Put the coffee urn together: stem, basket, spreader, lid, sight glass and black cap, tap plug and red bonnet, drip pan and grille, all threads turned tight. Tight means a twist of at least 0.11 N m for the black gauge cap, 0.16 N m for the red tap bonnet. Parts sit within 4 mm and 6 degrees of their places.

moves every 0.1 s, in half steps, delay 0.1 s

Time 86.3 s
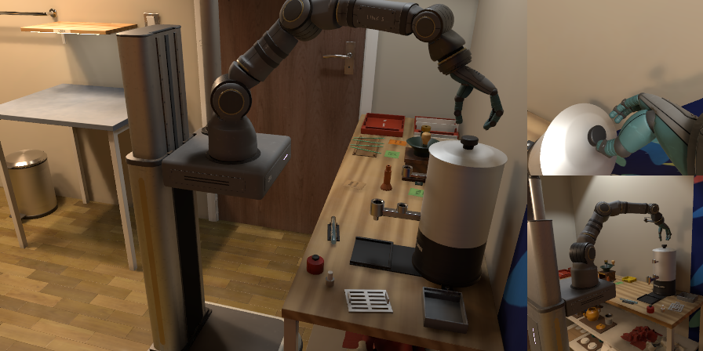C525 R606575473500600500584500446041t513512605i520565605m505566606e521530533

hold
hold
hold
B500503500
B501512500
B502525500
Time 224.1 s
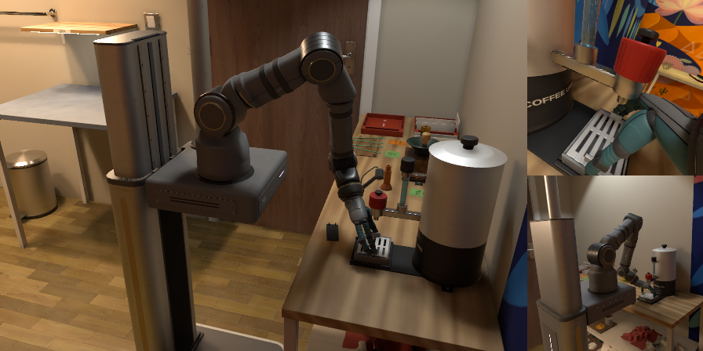C525 R564655485545587481470494405081t513486602i517583606m503582607e528547493

Rt500499499i500502499m500503500
Rt500495497i500509496m500510497
Rt500496498i500513495m500511497
Rt500498499i501511495m500508497
Rt500501500m500504498
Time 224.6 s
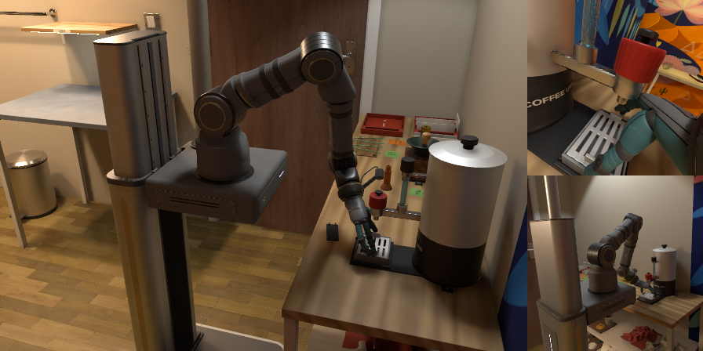C525 R564655485545587481470494405081t513483600i517589604m503592604e528547493

hold
hold
hold
hold
R496490501
R490474503t499500500e486480493
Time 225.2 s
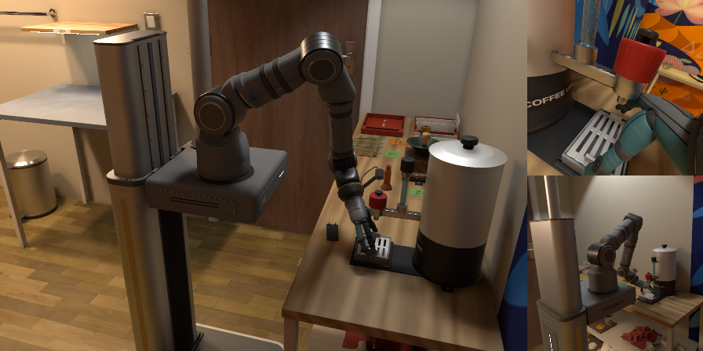C525 R564655485545587481470494405081t513484600i518591604m503594603e528547493

R471452508
R446430515
R429422521
R423424523
R433438520i500503498
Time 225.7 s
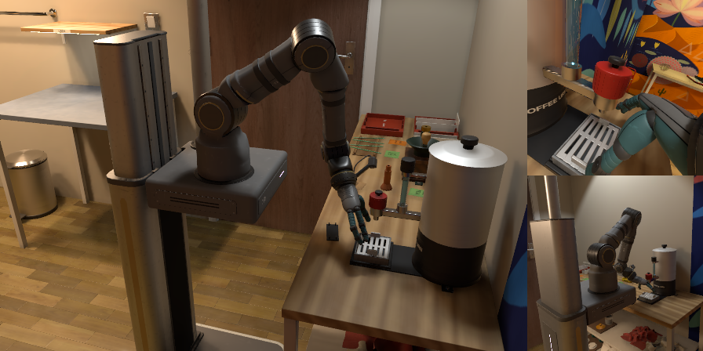C525 R557645488545587481471494405081t512484600i518591603m503594603e520536494

R450456514i500503498
R467472509i500503498
R480482503
hold
R494494500
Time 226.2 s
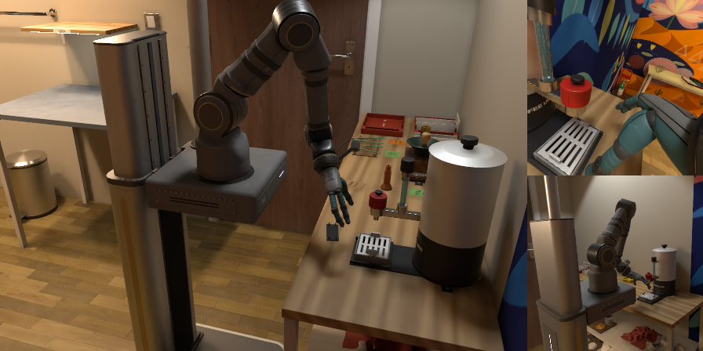C525 R549638490545587481471494405081t512484600i518591604m503594603e515530496

hold
hold
R500498500
hold
hold
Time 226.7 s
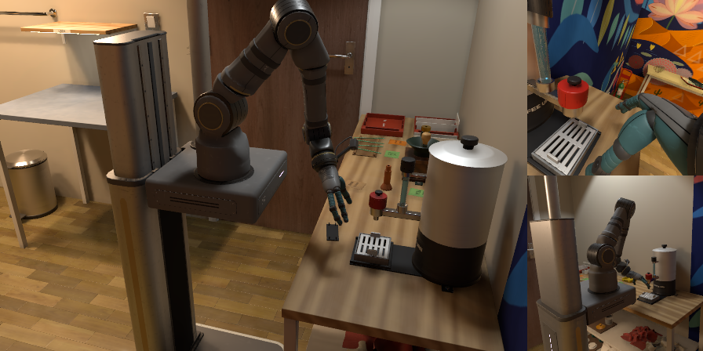C525 R548637490545587481470494405081t512484600i518591604m503594603e514529496

hold
hold
hold
hold
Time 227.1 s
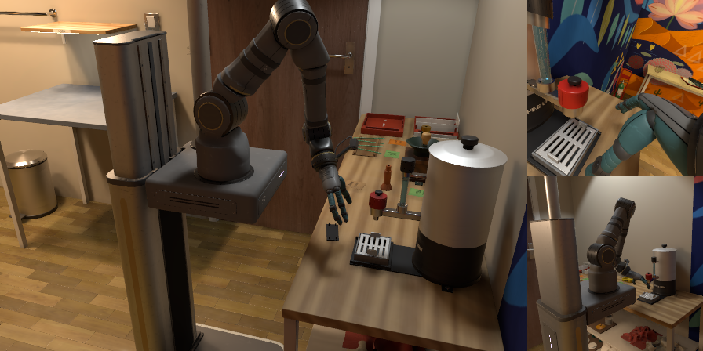C525 R548637490545587481470494405081t512484600i518591604m503594603e514529496

hold
Ri500503498
Ri500503498
Ri500503498
hold
hold
hold
hold
hold
hold
hold
hold
hold
hold
hold
hold
hold
hold
Ri500503498
Ri500503498
Ri500503498
hold
hold
hold
hold
hold
hold
hold
hold
hold
hold
hold
hold
hold
hold
hold
hold
hold
Ri500503498
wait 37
Ri500502498
hold
hold
hold
hold
Ri501503498
hold
hold
Ri500503498
Ri500503498
Ri500503498
Ri500503498
hold
hold
hold
hold
hold
hold
hold
hold
hold
hold
hold
hold
hold
hold
Ri500503498
Ri500503498
Ri500503498
hold
hold
hold
hold
hold
hold
hold
hold
hold
hold
hold
hold
hold
hold
Ri500503498
done
